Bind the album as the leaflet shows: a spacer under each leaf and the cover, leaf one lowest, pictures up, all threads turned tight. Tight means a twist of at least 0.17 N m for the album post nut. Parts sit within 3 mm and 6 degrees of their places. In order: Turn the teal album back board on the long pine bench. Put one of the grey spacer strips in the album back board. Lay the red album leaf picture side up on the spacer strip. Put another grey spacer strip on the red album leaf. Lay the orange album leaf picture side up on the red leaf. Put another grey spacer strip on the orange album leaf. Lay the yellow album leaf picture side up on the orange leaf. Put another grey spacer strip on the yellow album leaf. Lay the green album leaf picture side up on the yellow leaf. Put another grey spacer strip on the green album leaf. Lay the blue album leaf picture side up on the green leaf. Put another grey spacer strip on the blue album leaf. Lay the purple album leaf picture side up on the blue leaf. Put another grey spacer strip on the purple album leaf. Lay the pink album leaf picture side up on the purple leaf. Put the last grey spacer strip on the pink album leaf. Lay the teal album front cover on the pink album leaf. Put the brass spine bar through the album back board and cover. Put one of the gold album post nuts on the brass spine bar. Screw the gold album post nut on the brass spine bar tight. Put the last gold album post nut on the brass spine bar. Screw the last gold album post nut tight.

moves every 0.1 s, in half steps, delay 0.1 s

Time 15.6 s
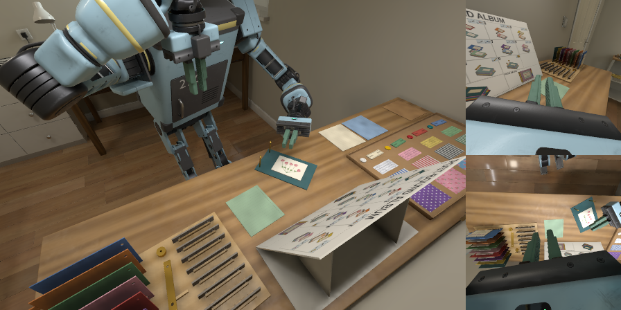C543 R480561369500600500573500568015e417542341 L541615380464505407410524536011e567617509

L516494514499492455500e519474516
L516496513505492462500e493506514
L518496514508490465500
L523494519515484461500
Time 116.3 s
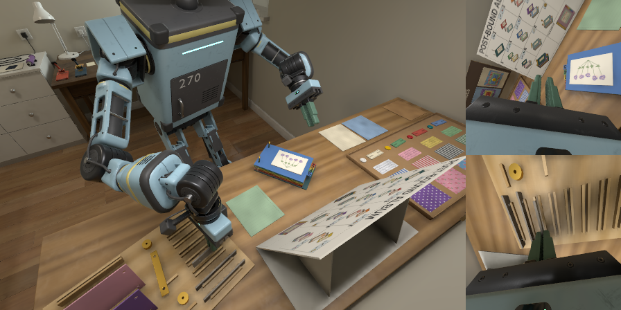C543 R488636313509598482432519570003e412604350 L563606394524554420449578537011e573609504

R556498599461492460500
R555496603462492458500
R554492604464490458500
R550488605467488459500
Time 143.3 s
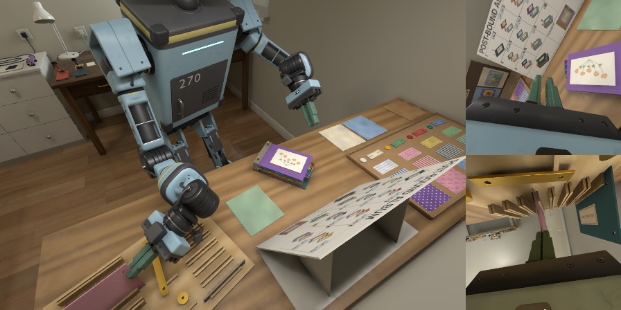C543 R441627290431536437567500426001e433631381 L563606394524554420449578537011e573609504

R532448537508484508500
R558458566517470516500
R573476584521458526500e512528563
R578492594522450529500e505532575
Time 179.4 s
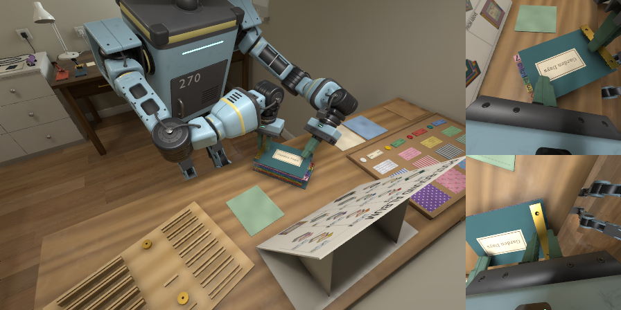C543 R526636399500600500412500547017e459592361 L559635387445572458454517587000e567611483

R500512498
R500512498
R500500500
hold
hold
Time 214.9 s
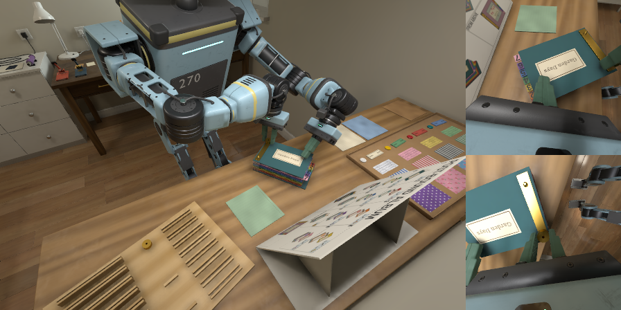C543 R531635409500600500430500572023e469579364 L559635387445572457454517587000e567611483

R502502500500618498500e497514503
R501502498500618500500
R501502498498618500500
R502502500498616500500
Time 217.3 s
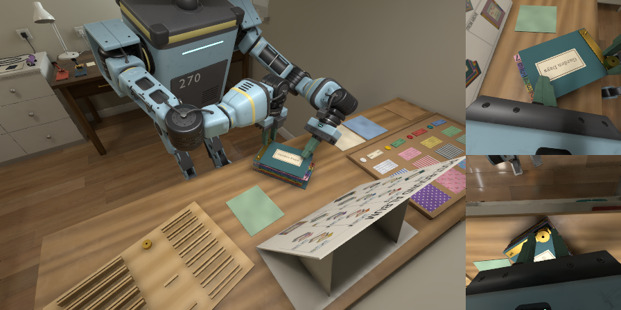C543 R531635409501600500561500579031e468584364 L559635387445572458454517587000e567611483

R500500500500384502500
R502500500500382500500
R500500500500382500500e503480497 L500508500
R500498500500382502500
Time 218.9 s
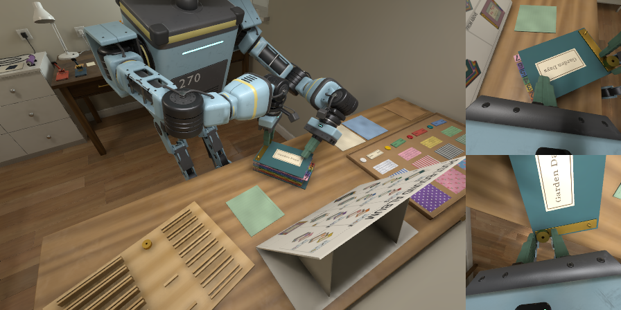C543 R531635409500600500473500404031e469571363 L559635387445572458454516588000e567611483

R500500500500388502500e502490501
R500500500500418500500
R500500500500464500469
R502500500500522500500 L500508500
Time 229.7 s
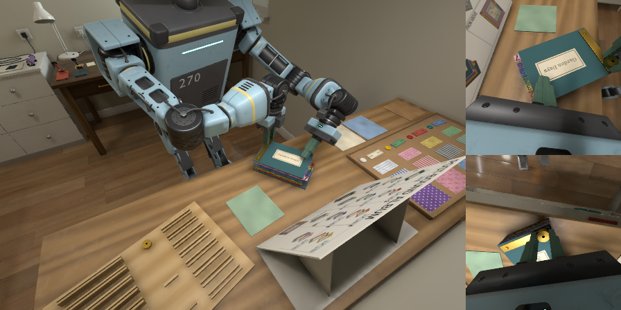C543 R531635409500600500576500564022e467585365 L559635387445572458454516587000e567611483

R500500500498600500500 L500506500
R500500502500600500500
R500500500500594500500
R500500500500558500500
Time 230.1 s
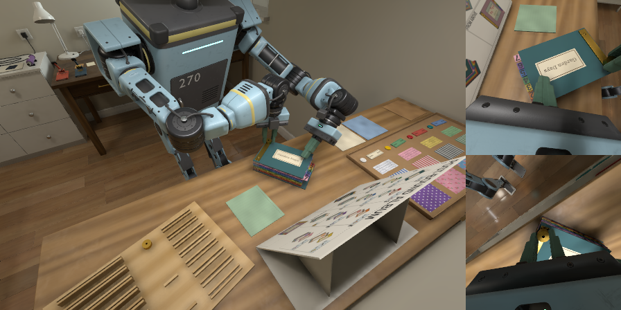C543 R531635409500600500600500497022e467590367 L559635387445572458454516588000e567611483

R500500500500520500500
hold
hold
R500500500500502500512
hold
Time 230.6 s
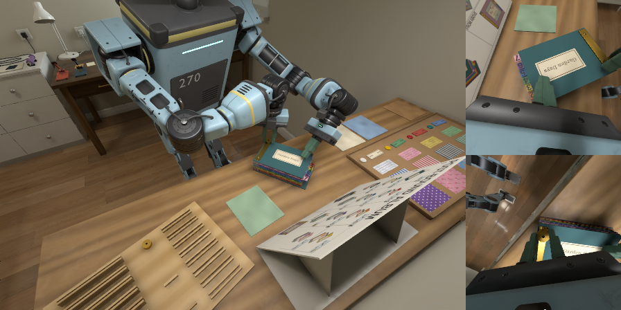C543 R531635409500600500599500488022e467590367 L559635387445572458454516588000e567611483

hold
hold
R500494500
R500482500e505484497
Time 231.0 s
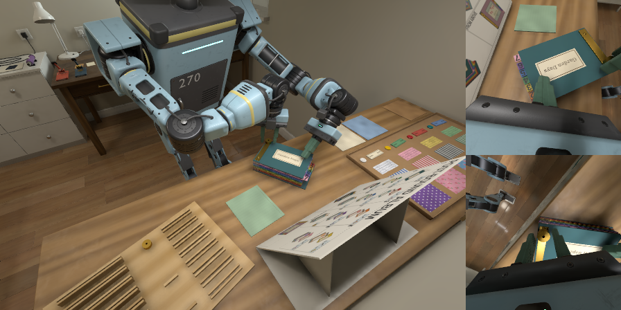C543 R531635410500600500599500487034e467590367 L559635387445572458454516588000e567611483

R497468495500496500500e501476489
R490458486500488500500e496460478
R470462464500474500500e474454457
R440482435500458500500e438472437
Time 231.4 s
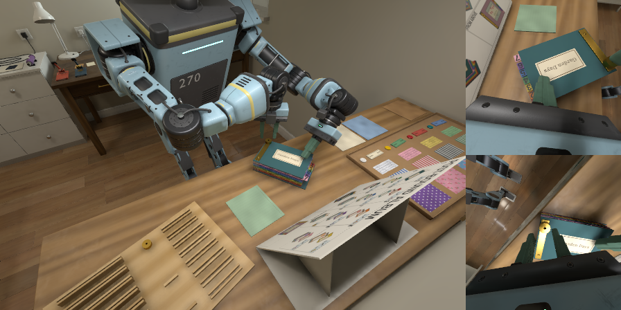C543 R528627406500600500600500498034e465582362 L559635387445572458454516588000e567611482

R420500415500450500500e410492430
R415508408502450501500e398498433
R415510408502452501500e392496441
R415512408500452502500e388494450
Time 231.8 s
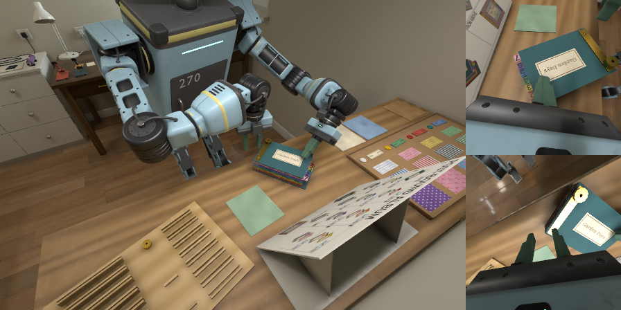C543 R509628386500600500594500535034e443581347 L559635387445572458454516588000e567611483

R415510408500454500500e387490461
R413510409500454502500e383488470
R413508409500456502500e383486480
R413508411500458500500e386484490
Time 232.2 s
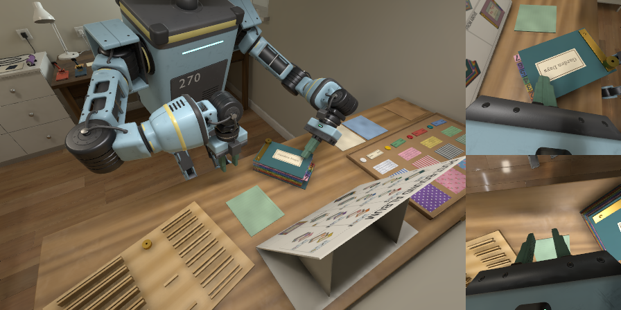C543 R490630366500600500576500565034e417578340 L559635387445572458454516588000e567611483

R413508411500460500500e388482498
R413506409500462500500e394488507
R413506411500462500500
R411506411500464502500
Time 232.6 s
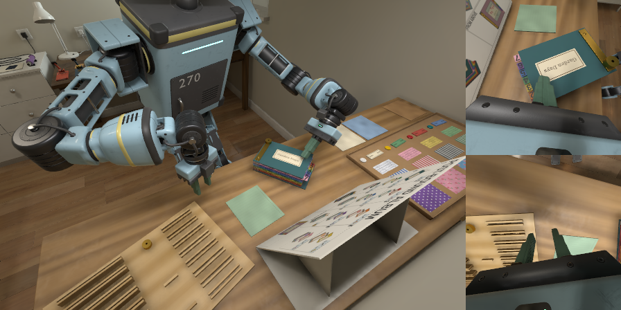C543 R470631346500600500554500584034e393575341 L559635387445572458454516588000e567611483

R413502409500466500500
R411502411500466500500
R412506413500466500500
R414508413500466500500
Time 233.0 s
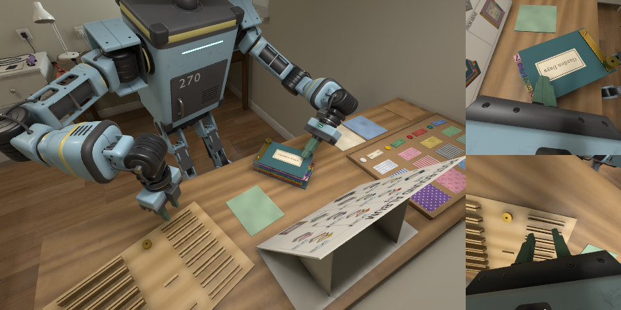C543 R450632326500600501530499595034e376571347 L559635387445572458454516587000e567611483

R428518428498470500500
R453532452498474500500
R477532475500482500500
R493518489
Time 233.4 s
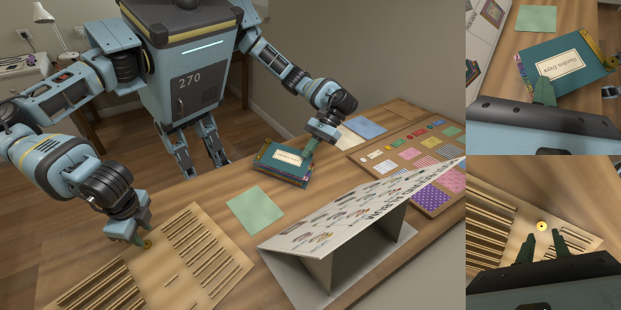C543 R438638315500600501511499599034e370571349 L559635387445572458454516587000e567611483

hold
hold
hold
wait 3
R502500500
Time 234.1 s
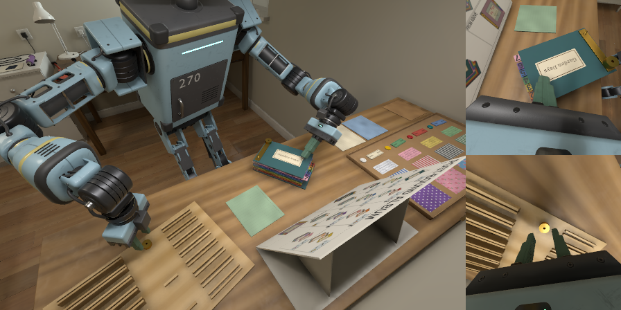C543 R439638314500600500511500599034e370571349 L559635387445572458454516587000e567611483

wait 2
R500518502
R500538502
R500542500
R500534500498500500500e504504499
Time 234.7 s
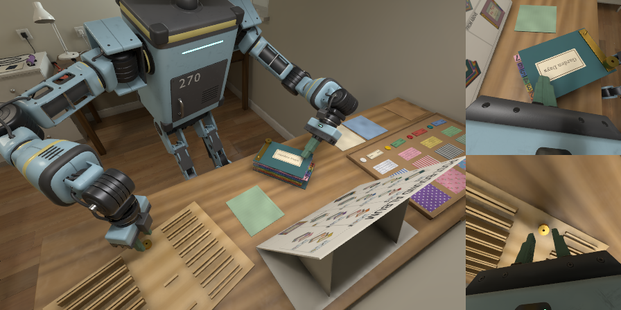C543 R439643315500600501511499599034e371573349 L559635387445572458454516587000e567611483

R500522500e505496497
R500506500500500500466e500500500
R500500500e500502500
L500506502
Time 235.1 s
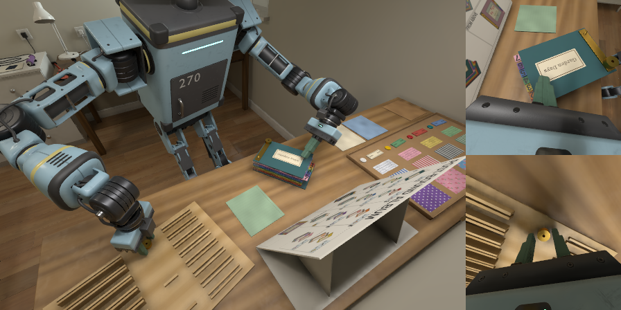C543 R438647315500600500511500599034e372573349 L559635387445572458454516587000e567611483

hold
hold
hold
hold
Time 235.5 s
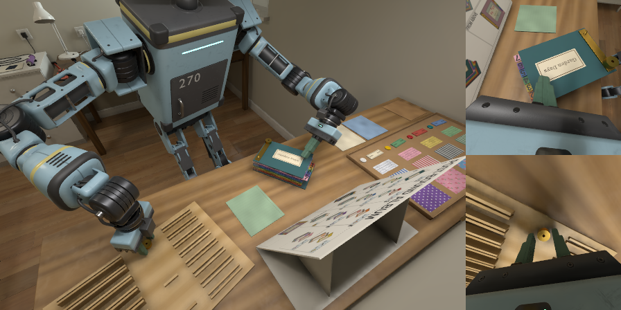C543 R439647315500600500511500599023e372573349 L559635387445572458454516587000e567611483

hold
R500496500
R502476501500496500500 L500508502
R513456509500488500500
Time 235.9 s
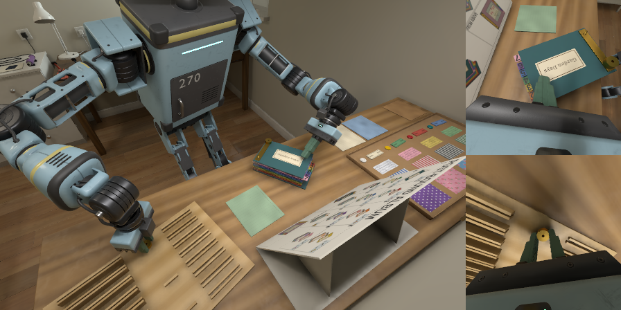C543 R438646315500600500511500599022e371572349 L559635387445572458454516587000e567611483

R540456535500458500500
R569466561500426500500
R585478575500410500500
R591484580500404500500e560510476
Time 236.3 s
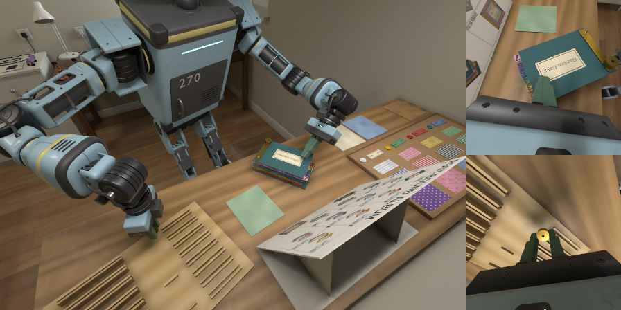C543 R449637324500600500471500596022e377573346 L559635387445572458454517587000e567611483

R591486580500404500500e572508475
R591488580500404500500e583510477
R591488582502406500500e588510480
R591486582502408500500
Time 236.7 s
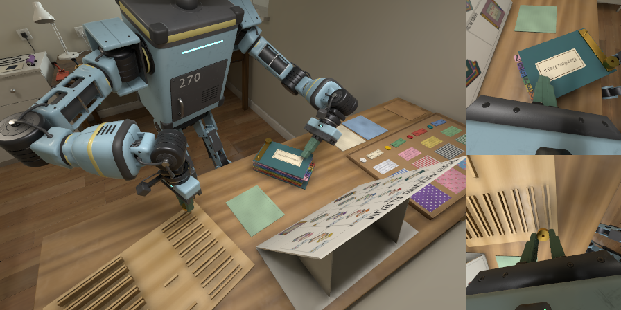C543 R470634342500600499414500551022e395575341 L559635387445572458454517587000e567611483

R591484580500408500500
R589484580500408500500 L500506500
R591484582502410500500
R591486582500414500500e612494510
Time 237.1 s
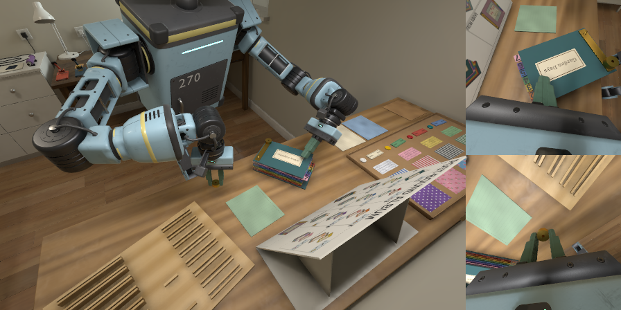C543 R490631361500600500402500482022e418576340 L559635387445572458454516587000e567611483

R591486580500416500500e614488518
R589486580502418500500e610490527
R585490583502418500500
R582496578500420498500
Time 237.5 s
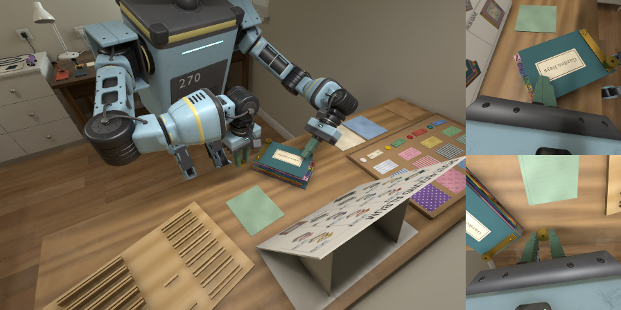C543 R510628379499600500432500427022e443574346 L559635387445572458454516588000e567611483

R560514555500436498500
R532530529502454500500
R511524512502476500500
hold
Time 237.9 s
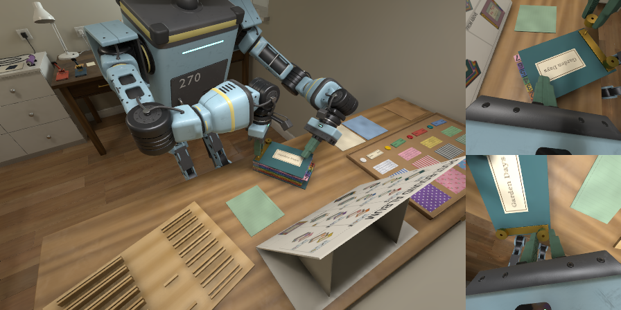C543 R521631390499600500470500405022e453576351 L559635387445572458454516588000e567611483

R500500500500498500500
hold
hold
hold
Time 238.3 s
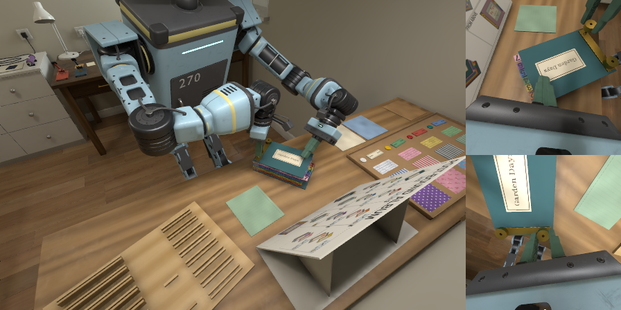C543 R521631390500600500471500404022e453576351 L559635387445572458454516588000e567611483

hold
hold
R500500498
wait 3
R500502500
R496504501
R496506501
R498508499
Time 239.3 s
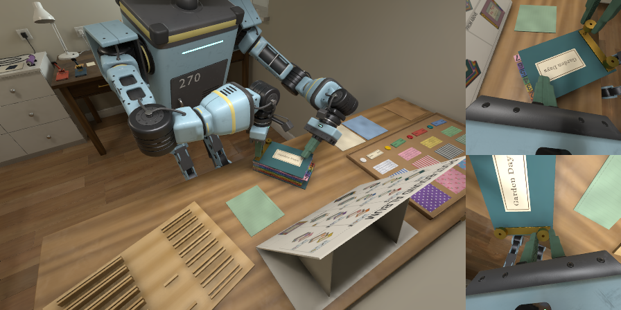C543 R520632390500600500471500404022e453576351 L559635387445572458454516588000e567611483

R500508498
R500508500
R500506500
R500506500
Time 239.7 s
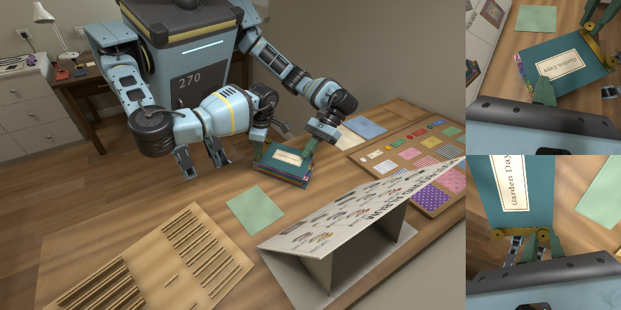C543 R520634390500600500471500404022e453577351 L559635387445572458454516588000e567611482

R502506500
R502506500
R500500500
hold
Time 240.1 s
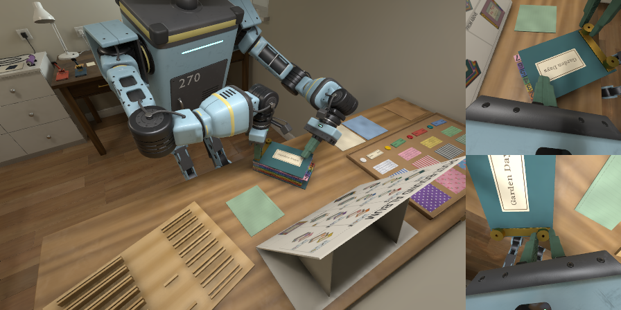C543 R520634390500600500471500404022e453577351 L559635387445572458454516588000e567611483

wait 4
R502500500500500500510
R502500500500500500509
hold
hold
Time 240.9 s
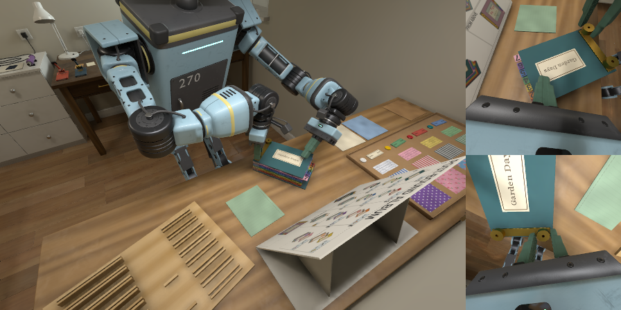C543 R520634390500600500471500404031e453577351 L559635387445572458454516588000e567611483

hold
R504500499
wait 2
R502502500500500500469
hold
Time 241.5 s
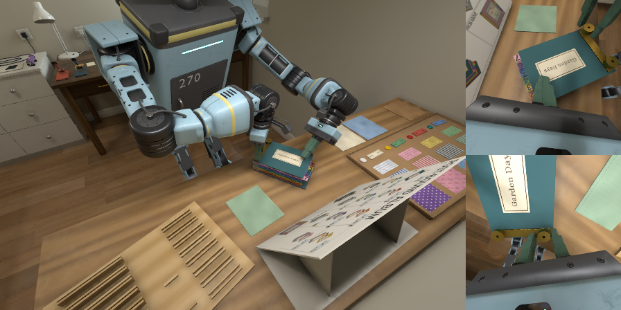C543 R520634390500600500471500404031e453577351 L559635387445572458454516588000e567611483

hold
R500500500
hold
hold
R500500500500548500500
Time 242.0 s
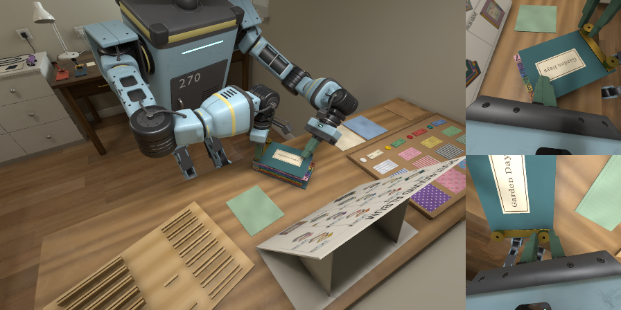C543 R521634390500600500471500404022e453577351 L559635387445572458454516588000e567611483

R500500500500596500500
R500500500500610500500
R500500502498608500500
R500500502498582500500
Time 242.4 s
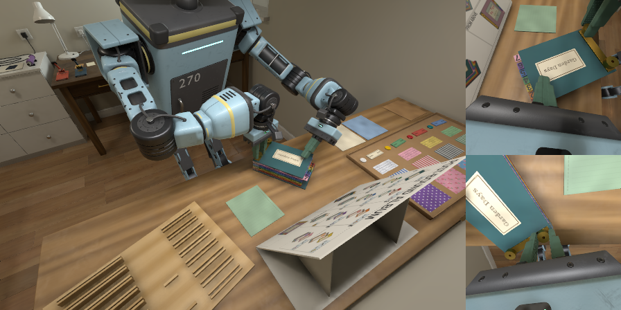C543 R520634389500600500413500452022e453581352 L559635387445572458454516588000e567611483

R502500501500552500500
R502500501500538500500
R502500501500536500500
R502500501500538500500e502498500
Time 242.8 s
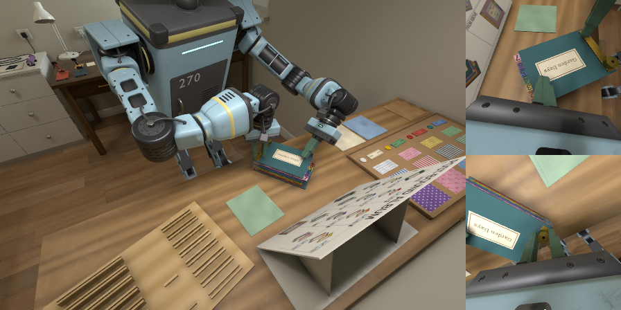C543 R520634389500600500401500485022e452583352 L559635387445572458454516588000e567611483

R502500501500542500500
R502500501498568500500
R502500501498596500500
R504500501500610498500
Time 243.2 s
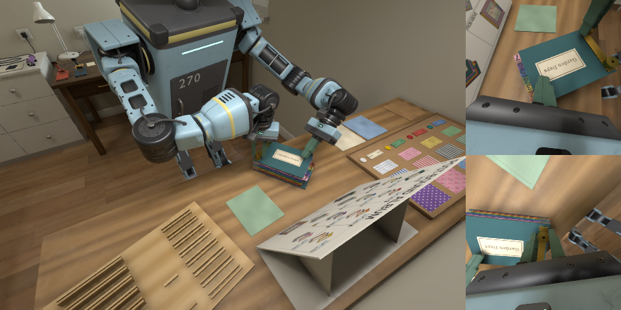C543 R520634389499600500407499536022e452584353 L559635387445572458454516588000e567611482

R504500501500608498500
R504500501500580498500
R504500501500552498500
R506500500498540499500
